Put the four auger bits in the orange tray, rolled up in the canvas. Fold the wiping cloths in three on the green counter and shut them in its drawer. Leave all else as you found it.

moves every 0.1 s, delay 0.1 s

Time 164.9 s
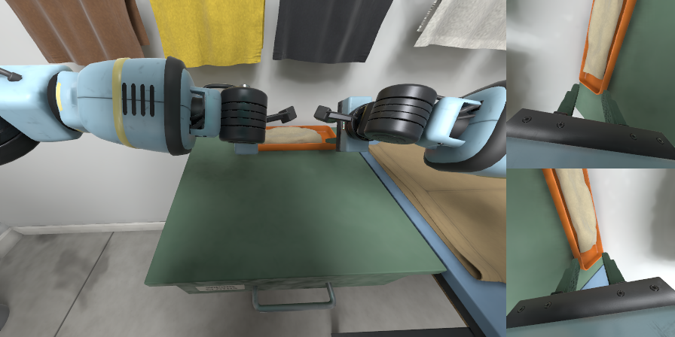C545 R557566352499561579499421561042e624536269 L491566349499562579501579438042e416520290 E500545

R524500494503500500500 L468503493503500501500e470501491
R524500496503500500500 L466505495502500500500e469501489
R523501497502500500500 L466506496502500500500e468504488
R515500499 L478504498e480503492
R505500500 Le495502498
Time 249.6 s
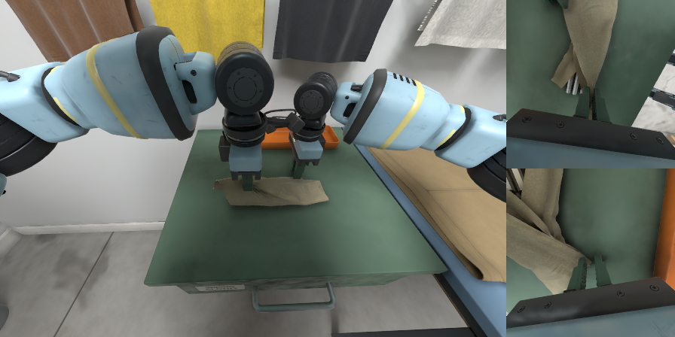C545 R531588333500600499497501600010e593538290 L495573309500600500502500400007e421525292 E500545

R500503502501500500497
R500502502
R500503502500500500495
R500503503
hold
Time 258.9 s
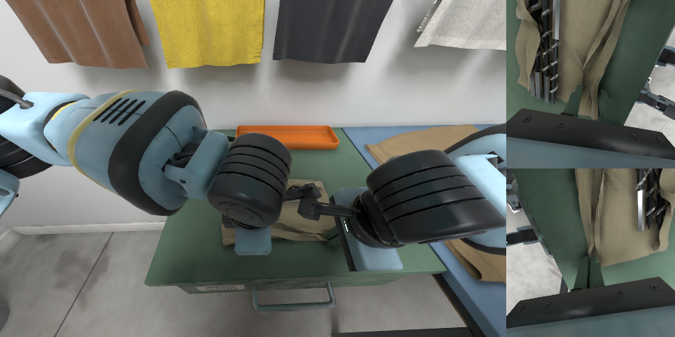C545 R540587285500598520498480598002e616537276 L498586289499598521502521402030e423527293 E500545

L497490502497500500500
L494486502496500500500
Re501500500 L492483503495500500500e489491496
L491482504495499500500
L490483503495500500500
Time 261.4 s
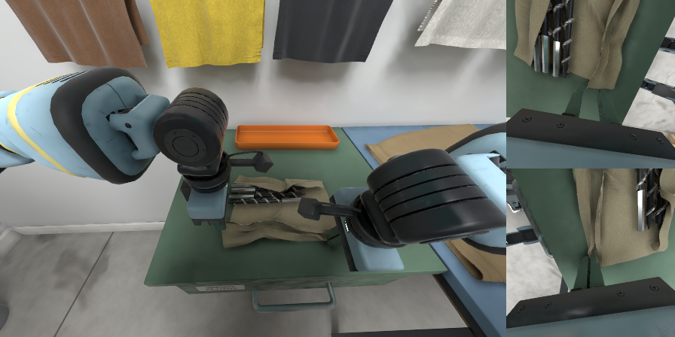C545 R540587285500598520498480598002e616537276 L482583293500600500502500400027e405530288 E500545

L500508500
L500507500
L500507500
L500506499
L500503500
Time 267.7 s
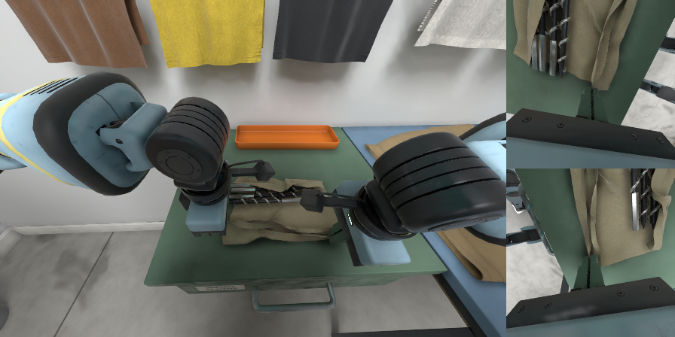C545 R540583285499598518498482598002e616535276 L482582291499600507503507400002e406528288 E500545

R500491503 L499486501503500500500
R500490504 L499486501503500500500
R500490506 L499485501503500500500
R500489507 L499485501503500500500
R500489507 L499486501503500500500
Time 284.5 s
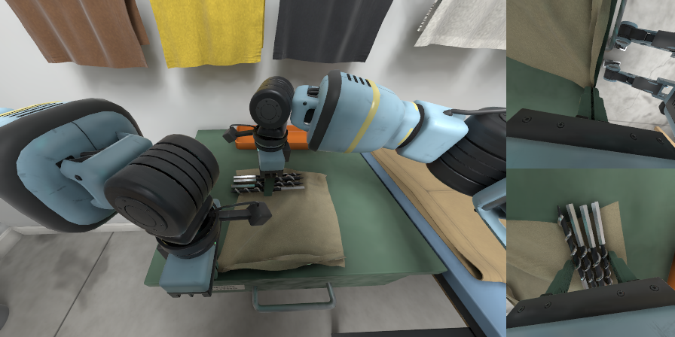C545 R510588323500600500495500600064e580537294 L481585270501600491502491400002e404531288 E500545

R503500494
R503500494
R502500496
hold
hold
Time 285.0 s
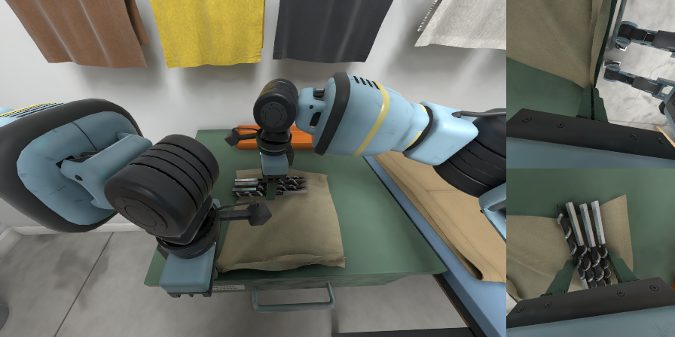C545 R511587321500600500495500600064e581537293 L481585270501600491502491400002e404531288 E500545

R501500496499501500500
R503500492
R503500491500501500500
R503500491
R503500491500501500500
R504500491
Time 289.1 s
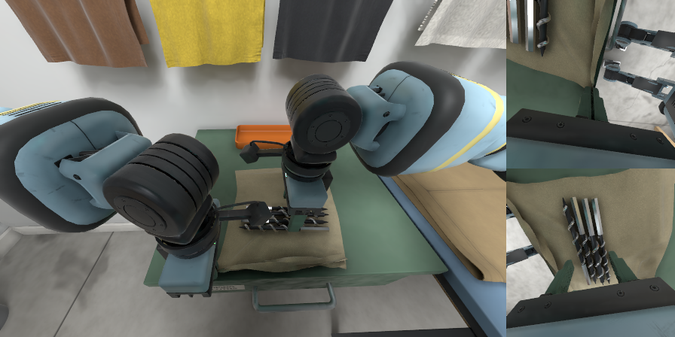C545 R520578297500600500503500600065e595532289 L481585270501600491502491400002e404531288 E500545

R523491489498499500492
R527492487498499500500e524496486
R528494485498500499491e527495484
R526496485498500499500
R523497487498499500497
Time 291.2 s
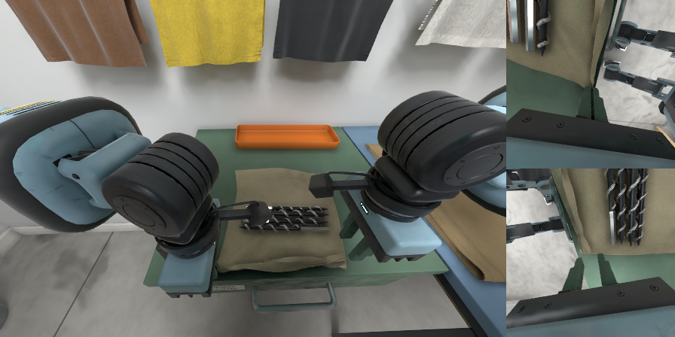C545 R542579278501600494495506600027e617534275 L481584270501600491502491400002e404531288 E500545

R494509497503496501500
R497508498502498500500
R499508499502499500500
R499508499e500501500
R499508499501500500500
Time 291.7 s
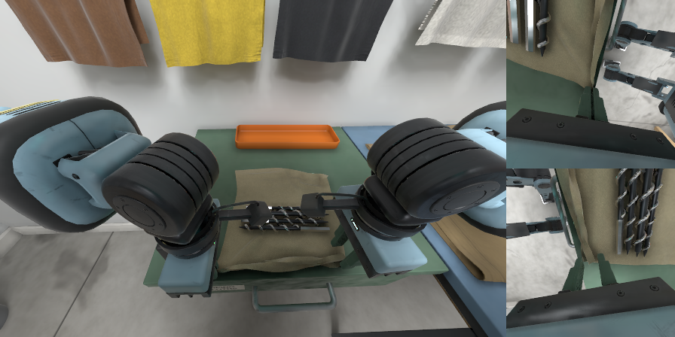C545 R540583277500600498491502600027e615536277 L481584270501600491502491400002e404531288 E500545

R499508499502500500500
R499507500
R500504500
hold
hold
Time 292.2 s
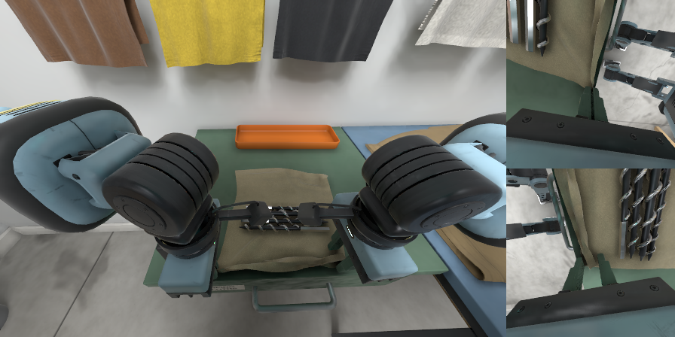C545 R540587277500600500491500600027e615537277 L481585270501600491502491400002e404531288 E500545

hold
R500500500500500500495
R500500501500500500491
hold
R500501501500500500495
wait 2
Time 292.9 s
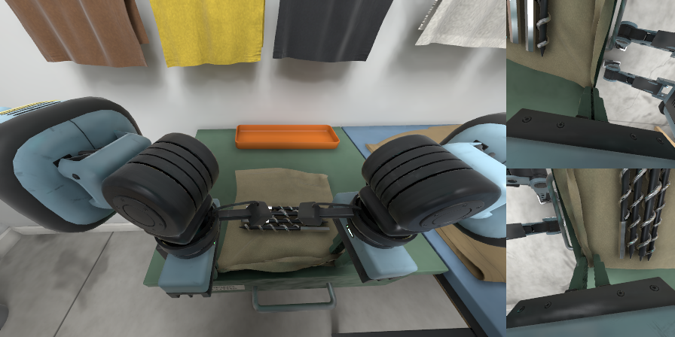C545 R540587277500600500491500600013e615537277 L481585270501600491502491400002e404531288 E500545

R500499500501500500497
R500499500501500500497
hold
hold
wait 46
R500500500500500501495
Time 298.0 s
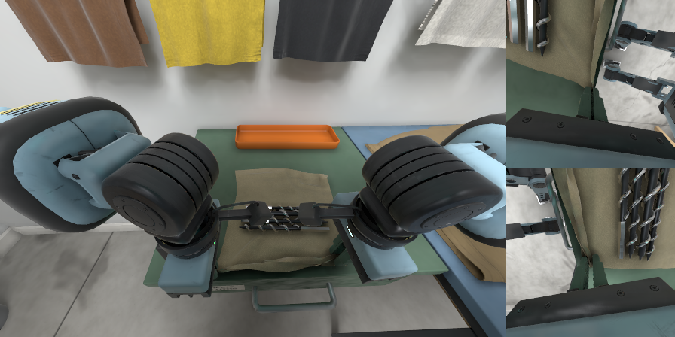C545 R540587277500600501491499600009e615537277 L481585270501600491502491400002e404531288 E500545

R500500500500500501495
hold
hold
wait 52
R500495499499501499500 L501496500500500501500
R500490499499502499500 L501491501
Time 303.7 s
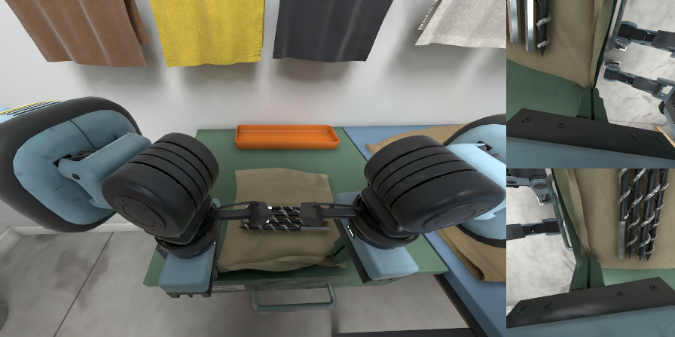C545 R540586277500600500491500600002e615537277 L481584270500600491502491400002e405530288 E500545

R500488499500503500500 L502489501
R500487499500503500500 L501490501
R500487499499502500500 L501490502501500500500
R500487499498502500500 L500490503
R500486500498502500500 L501490504501500500500
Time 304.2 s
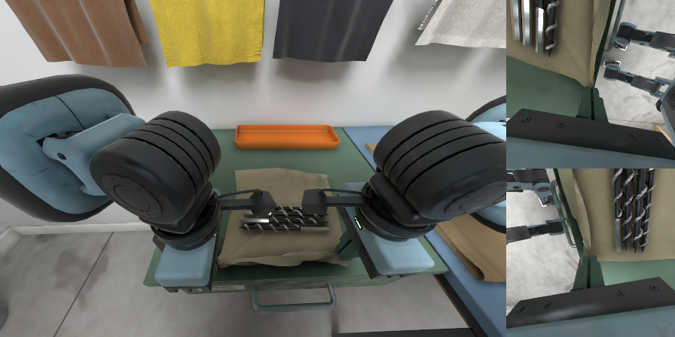C545 R540579276500600499496501600002e615533277 L481578271500600492502492400002e406527288 E500545

R500486501498502499500 L501490505
R501486501498502499500 L501490506501500500500
R501486500498503500500 L500490507
R501486501 L500490508501500501500
R500487501499502500500e499489500 L500490508502500500500e501492498
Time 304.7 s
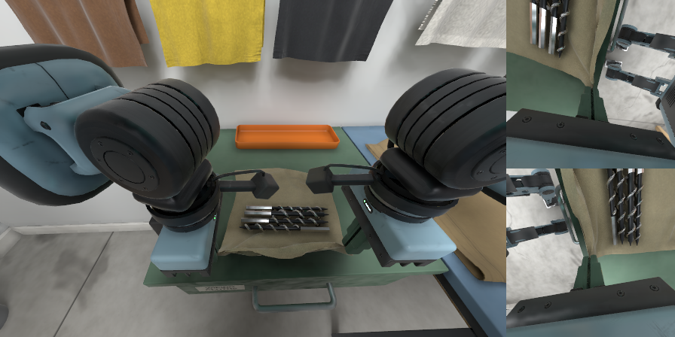C545 R540572277500600496500504600002e614530277 L482573274500600493502493400002e406525287 E500545

R500492501 L500494505e498494498
R500497500499501500500 L500498502500500500500e500496499
Le501499500
hold
hold
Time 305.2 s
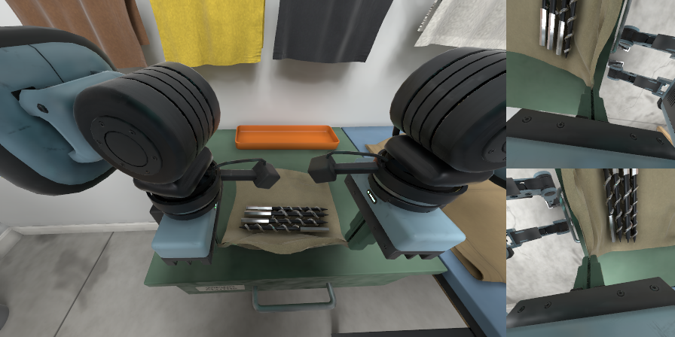C545 R540569277500600494502506600002e614528276 L482572276500600495502495400002e406522287 E500545

hold
hold
R501496512499499500500 L501495510499500500500
R501493522499498500500 L502491520498500500500
R502494526498497500500 L503492524
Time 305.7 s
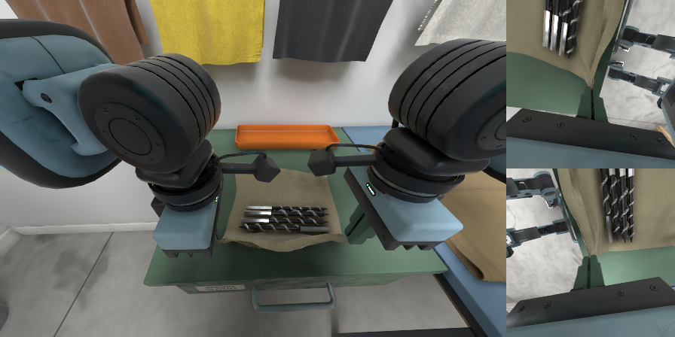C545 R540567282500600493500507600002e614528277 L482569280500600493502493400002e406523287 E500545

R502496524497497500500 L503495522498500499500
R502498521495498500500 L502497520495500499500
R501501518493500500500 L502500519492500500500
R501504516491500500500e494498504 L503502519491500500500
R502505516491500499500e494491503 L503504517491500500500
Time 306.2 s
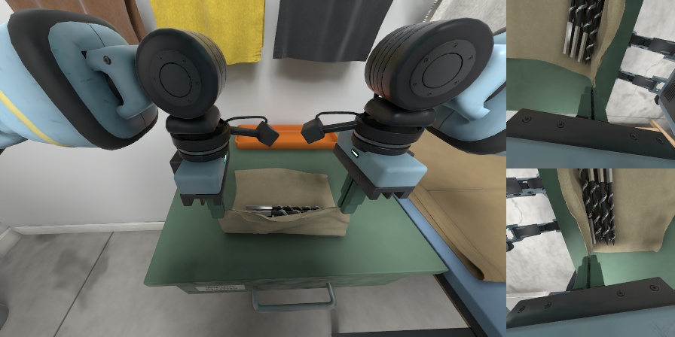C545 R541567293500598482498518598002e611529279 L484568291500598482502482402002e408526288 E500545

R502505515491500499500 L502505516491500500500
R501507515491500500500 L501507515491500500500
R501510514491500500500e492502506 L501509514491500500500
R501511513491500500500e492498505 L501511513491500500500
R502513512491500500500e491501506 L502513513491500500500
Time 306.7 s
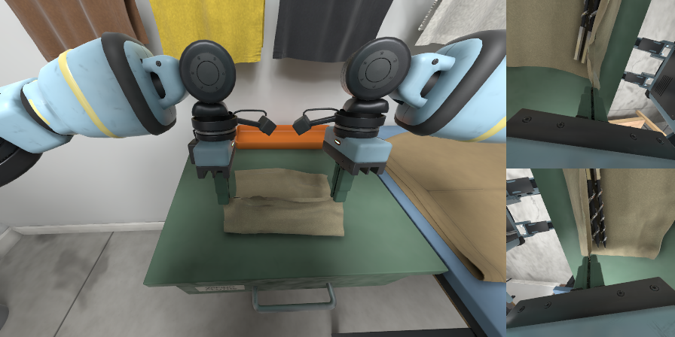C545 R542571300501595467498533594002e608529281 L484572298501594467502467406002e411530290 E500545

R502515512492500499500e490505507 L502514512492500500500
R501515511492500499500e491505506 L501514511492500500500
R500513509492500500500e490502506 L501512509493500500500
R500512507494500500500e493501504 L500511507495500500500
R500508505497500500500 L500508506497500500500
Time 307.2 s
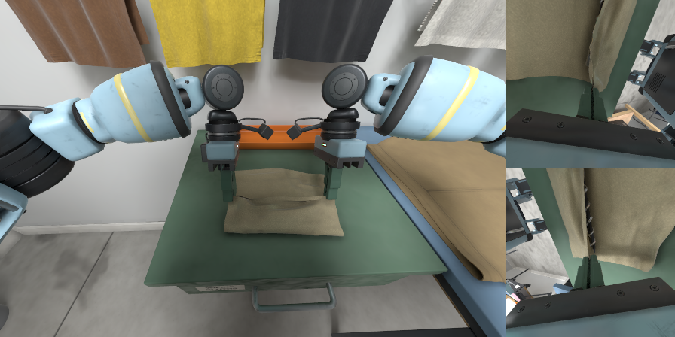C545 R543579306501588453498547588002e603531285 L485579304501589454502454411002e417537292 E500545

R500505503498500500500 L500505504497500500500
R500503502 L500502502
R500503501499500500500 L500502501
R500501500
L500500500
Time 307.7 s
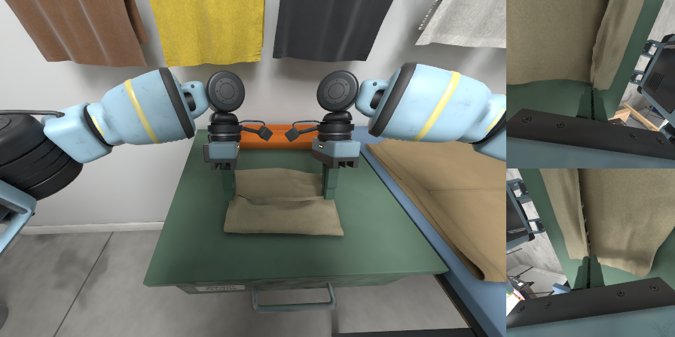C545 R543581307501587450498550587002e601531286 L485581305501587451502451413002e419539293 E500545

hold
R500500500500500500506 L500500500499500500510
L500501500499499500506
R500501501500500500508 L500501500499499500503
R501501501 L500501501
R501501501500500499506 L501501501500500499507
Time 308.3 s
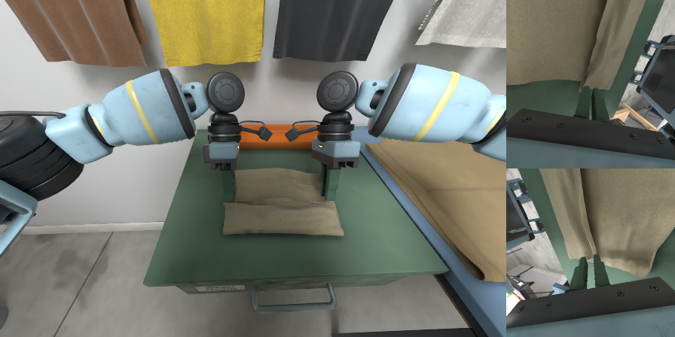C545 R543581307501587450498550587014e601531286 L485581305501587450503450414013e419539293 E500545

R501501501 L501501501
R500499502500500500503 L500499502500500500503
R501494505502500500500 L501493505503500500500e502490500
R502488508505500500503 L502488508506500500503e501480499
R502485511507500501500 L502485511507500500500
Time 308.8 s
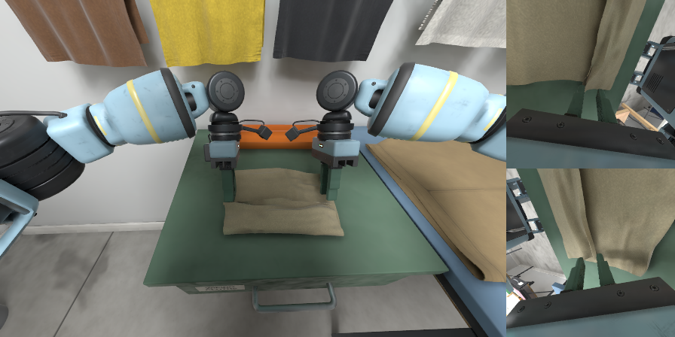C545 R544580308502587451498549587023e600531286 L485580307502587451502451413023e419538293 E500545

R502486514508500501500 L502486514507500500500
R502492516510500500500 L503491517509500500500
R503498517511500500503 L504498519511500501503
R504501518512500500500 L505501521512500501500
R504502519513500501500 L505502523513500500500
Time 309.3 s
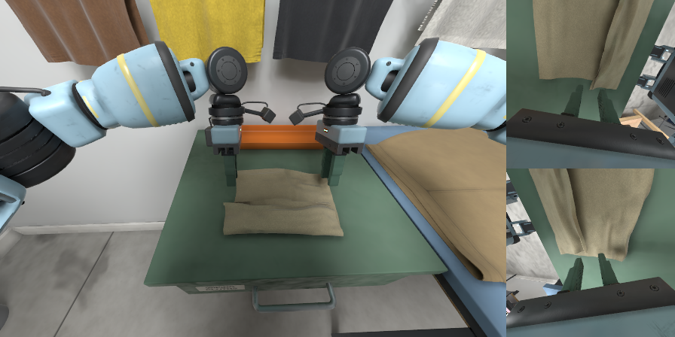C545 R545575316501594466498534594029e601527285 L487575315501594465502465406029e421531293 E500545

R503502518513500501500 L505503522513500500500
R502503516512500501500 L504503519512500500500e501494499
R502504514510500500500 L503504516510500500500e500495499
R503506512507501500500 L503506514508500500500e502497500
R502509510506500500500 L503510512507500500500
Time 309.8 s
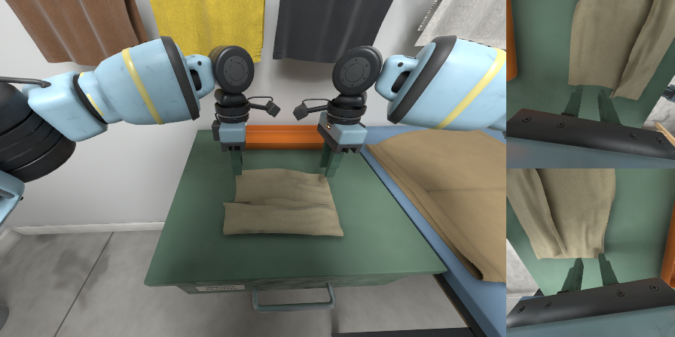C545 R547577325501599487498513599029e604527283 L489577326501599487502487401029e423529293 E500545

R502512509506500500500e505501497 L502512511506500500500
R501514508507500500500 L501514508506500500500
R501513507506500501500 L502513507506500500500
R500509503 L501508504
R500504501501500500500
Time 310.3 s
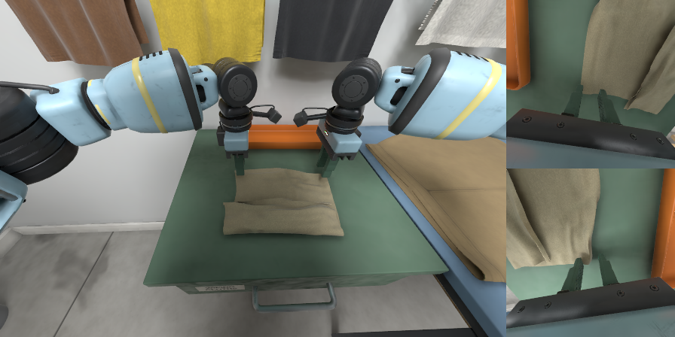C545 R548583330500600499498501600029e606529282 L490583331500600499502499400029e423530293 E500545

L500501500
R500500500
R500500500500500500495
R500503499 L500503502501500500500
R499506498 L499507505
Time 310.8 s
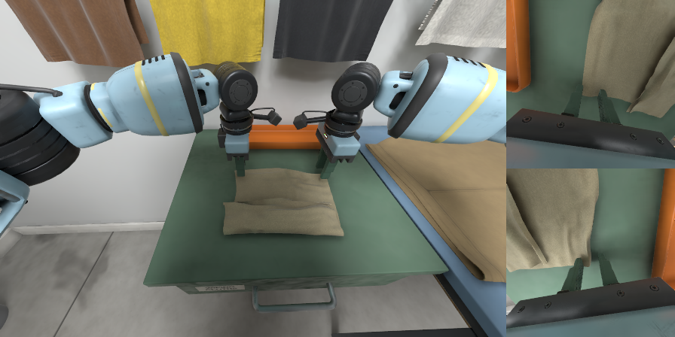C545 R548584330500600500498500600024e606529282 L490584331500600499502499400029e423531293 E500545

R499507498 L499508504
R499506499501500500500 L500506502
R500505500 L500504501
R500503500 L500503500
hold
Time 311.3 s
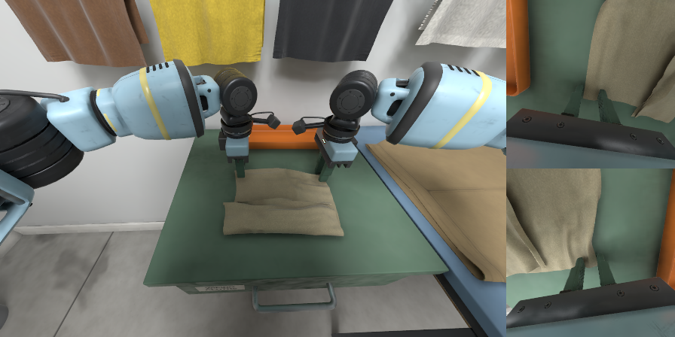C545 R547587329500600501498499600024e607530282 L490587333500600500502500400029e423532293 E500545

hold
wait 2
R500501500 L500500501
R500502500 L500502501
R500503500 L500503500
R500503500 L500504499
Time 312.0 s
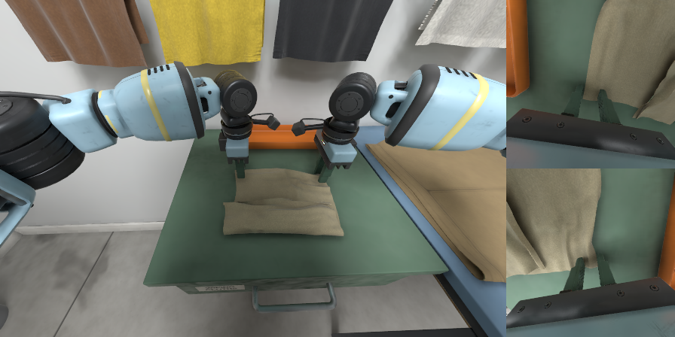C545 R547588329500600501498499600024e607531282 L490588333500600500502500400029e423533293 E500545

R500503500 L500503500
R500504500 L500504500
hold
hold
R500504500499500500496 L500504499500500500495
R500504499
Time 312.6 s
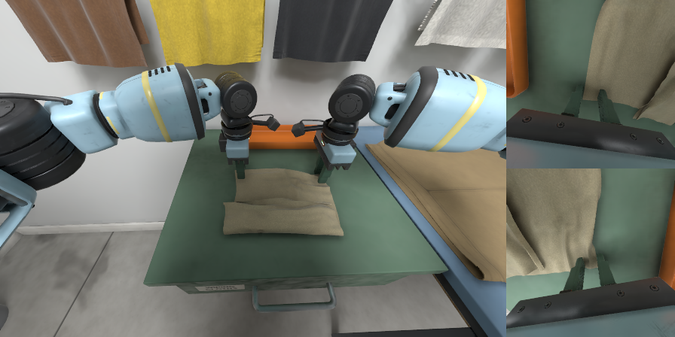C545 R547588329500600501498499600024e607531283 L490588333500600500502500400027e423533294 E500545

R500504499500500500496 L500504500500499500494
R500503499 L500504499
R500503499500500500495 L500503499500500500496
L500503498
R501504499500500500497 L500503499500500500496
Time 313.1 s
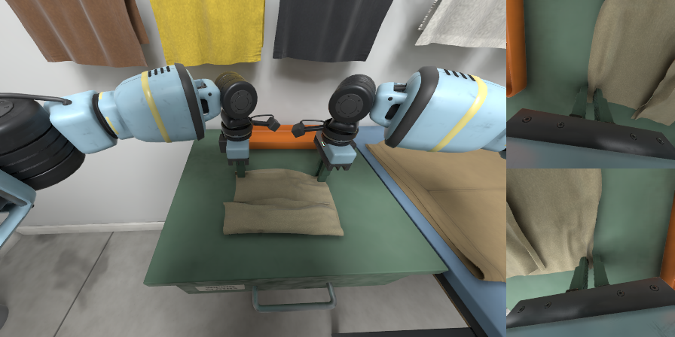C545 R547588329500600501498499600011e607531282 L490588332500600500503500400013e423533294 E500545

R501503498 L500504499
R501503498499500500497 L500503499500500500497
R500504498
L500504499
R500504498500500500500 L500504498
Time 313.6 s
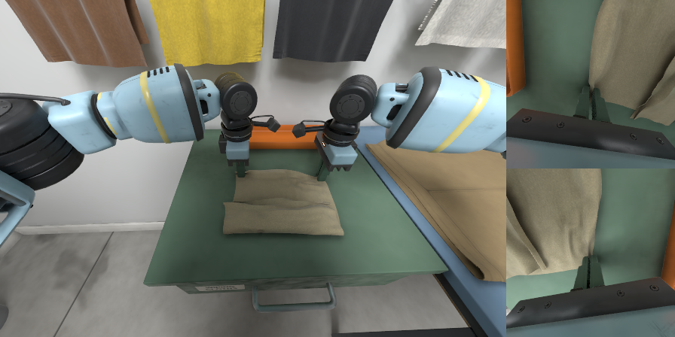C545 R547588328500600500498500600002e607531282 L490588332500600500503500400007e423533294 E500545

hold
hold
L500503499
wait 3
R500500499498500500500 L500500499499500500500
R500497499497500500500 L500497499498501501500
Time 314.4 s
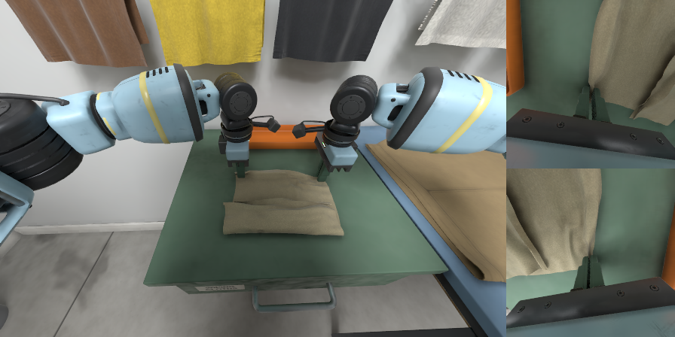C545 R547588328500600501498499600002e607531282 L490588331500600500503500400007e422533293 E500545

R500493500497500500500 L500492499497501501500
R500489499497500500500 L500488497497501500500
R499486497496500500500 L500485495497500500500
R499484495495500499500 L500482492496500500500
R499481492495500499500 L499480488495500500500
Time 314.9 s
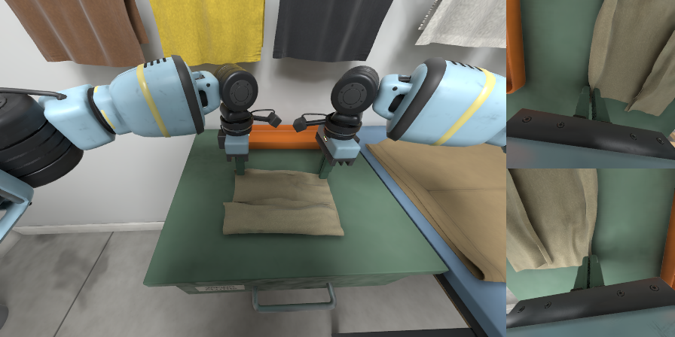C545 R547583327500600494498506600002e606529283 L490582329499600495502495400007e424530293 E500545

R500480490496500500500 L498479485495500500500
R499480488e502488496 L498478483e494488497
R499480486499500500500 L499479482e492486496
R500480483 L499480480e492486497
R500483481 L498482478500500500500
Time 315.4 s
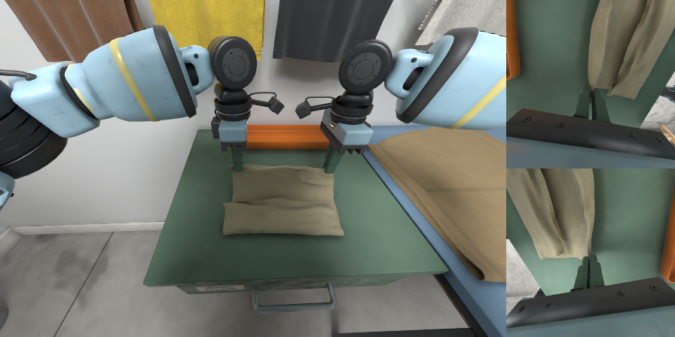C545 R546573322500599489498511599002e606524281 L489572322500599490502490401007e421526292 E500545

R499486479503500500500 L498485477503500500500
R499490477506500500500 L499490475505500500500
R500493476507500500500 L499492474506500500500
R500495476506500500500 L499495473507500500500
R499499476506500500500 L498499474507500500500
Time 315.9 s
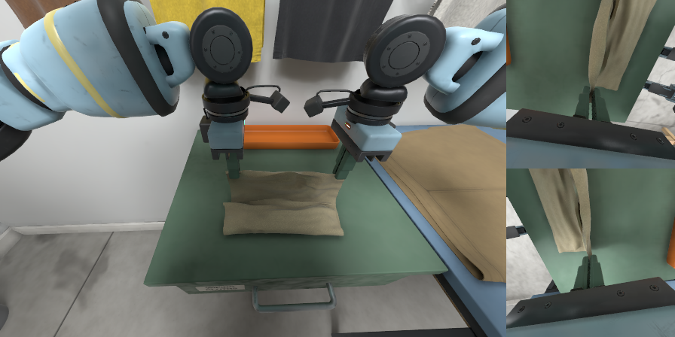C545 R546566309500600498498502600002e613521275 L488565308500600498502498400007e414520289 E500545

R499503477507500500500 L498503475506500500500e492494496
R499505478507500500500 L498506476506500500500e492494496
R499507479507500500500 L499508477506500500500e495495497
R500510481506500500500 L499511479506500500500
R499512483505500501500 L499514481505500500500
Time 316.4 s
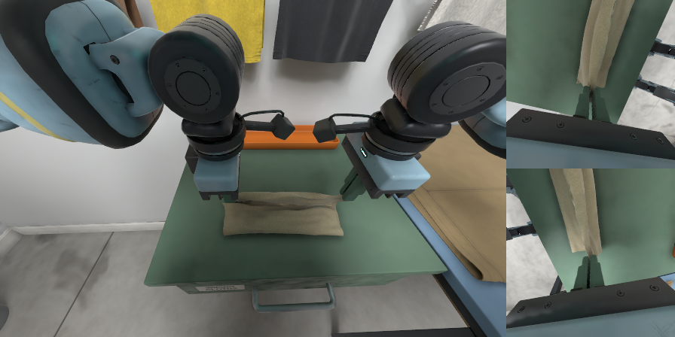C545 R545569297500599510498490599002e618521271 L488568295500599510502510401007e411518288 E500545

R499515484505500501500e505502495 L499516484505500500500
R500516486505499500500 L499518486505500500500
R500516488505499500500 L499518488505500500500
R499516490505500500500 L500517490505500500500
R500516493505500500500 L500517492505500500500
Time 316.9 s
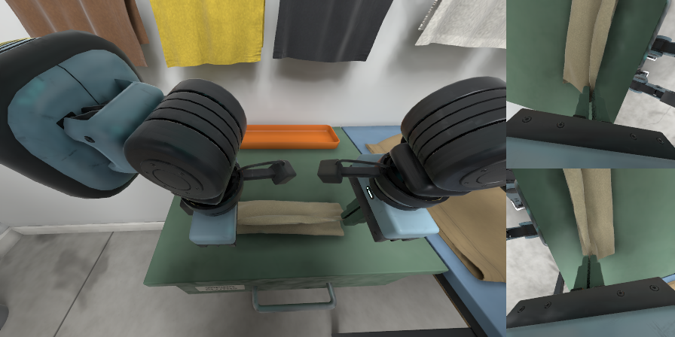C545 R545575289499598519497481598002e620522269 L487575287500598520502520402007e411519288 E500545

R500515494505500500500 L499517494504500500500
R500509497 L499510496
L500503499501500500500
R500500500 L500500500
hold
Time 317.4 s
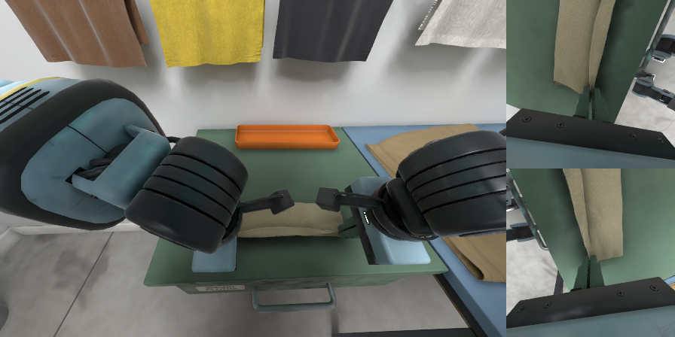C545 R545581287500597525498475597002e621525270 L487581284500597526502526403007e413521289 E500545

hold
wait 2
R500502498499500501500 L500501498499500501500
R500503495498500501500 L500503496497500501500
R500504495497500500500 L501504495496500500500
R500505496497500500500 L500504496497500500500e500500500
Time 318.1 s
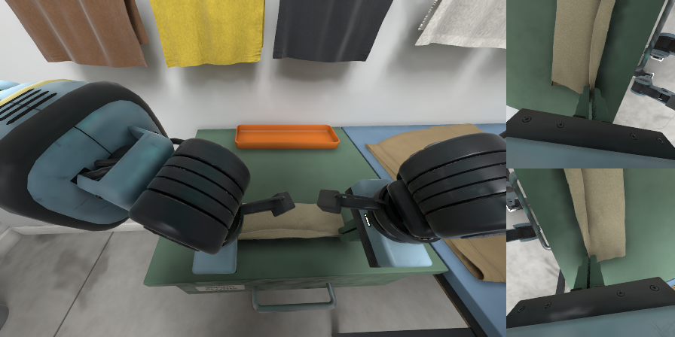C545 R545582285499597523498477597002e621525269 L487582283499597523502523403007e413522289 E500545

R500506496497500500500 L500505496497500500500
R500506496498500500500 L500506496
R500506497498500500500 L500507497498500500500
R500505498498500500505 L500505498498500500500
R500503499498500500500 L500504499498500500500
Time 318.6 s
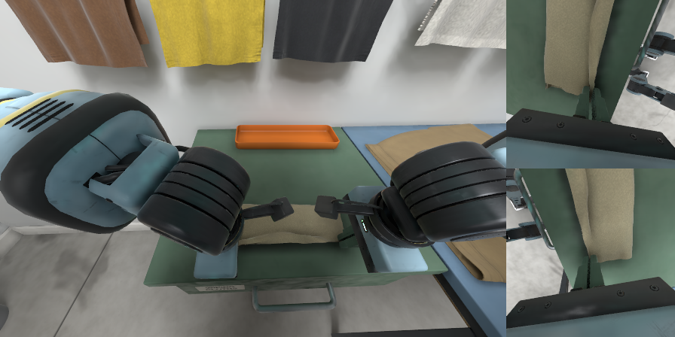C545 R545585284499598518498481598003e621527270 L487585281499598519502519402007e413523290 E500545

R499502499499500500506 L500503499498500500503
R499502500
R500502500499500500504 L500501500499500500504
hold
R500500499499500500500 L500501499
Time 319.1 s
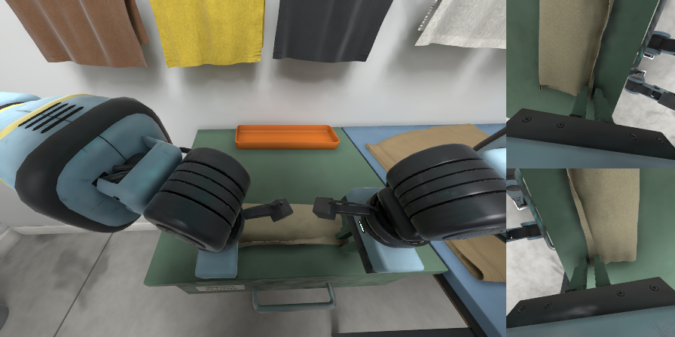C545 R545586283499599516498484599014e621528270 L487587281499599516502516401014e413525290 E500545

R500500497498500500500 L500500497498500500500
R500500495497500500500 L500500495497500500500
R501500493496500500500 L500500493496500500500
R501500491496500499500 L500500491496500500500
R500500492496500499500 L500500492496500500500
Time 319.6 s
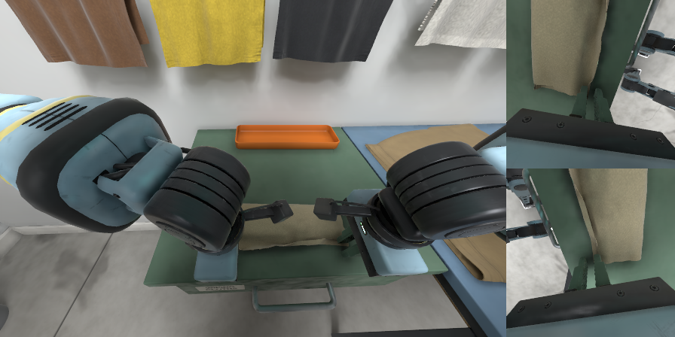C545 R545586280499599511498489599014e621528270 L487587278499599511502511401014e413526290 E500545

R500499494496500500508 L500499494496500500508
R500496496497500500500e501493498 L501495496
R500491497498500500509e500491498 L501490497498500500514
R499484498 L501484498
R499480499499500500500 L501481500499500500500
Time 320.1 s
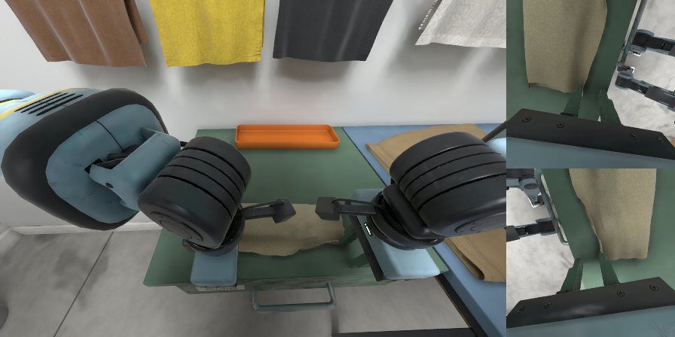C545 R544583278499600506498494600030e621526270 L488584276499600506502506400030e413525290 E500545

R499487499 L501487500
hold
R500500500
hold
R500499501500500500510 L501499500500500500510
R497496505499500500500 L504496504499500500500
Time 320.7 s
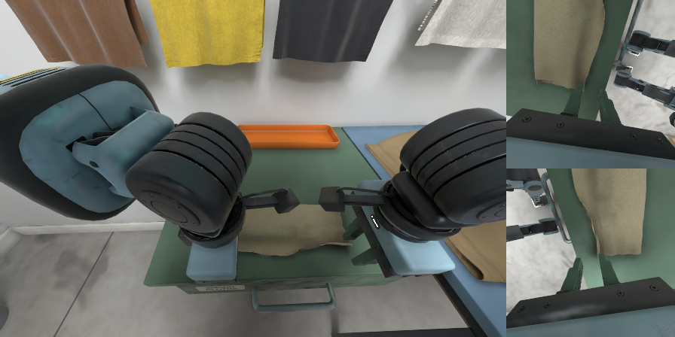C545 R544579278499600506498494600030e620523270 L488579276499600505502505400030e413523289 E500545

R494493509498500500516 L507493509498500499516
R493492511497500500500 L508492511498500499500
R493493512497500499510 L508493512498500500510
R493496512498500499500 L509495512497500500500
R492498512498500500510 L510498513497500499511
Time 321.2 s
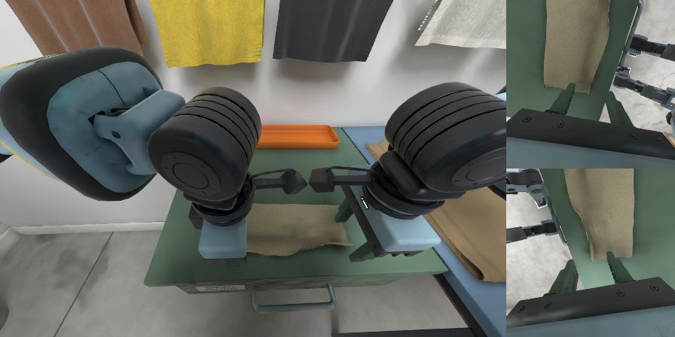C545 R542576283500600502498498600060e617522273 L491576280500600502502502400060e415522290 E500545

R491500514 L510500514e507498501
R491501516500500500511 L511501516500500500510e509498502
R491503516500500500500 L512503517
R491504516500500500510 L512505517501500500511
R492507513 L509507514
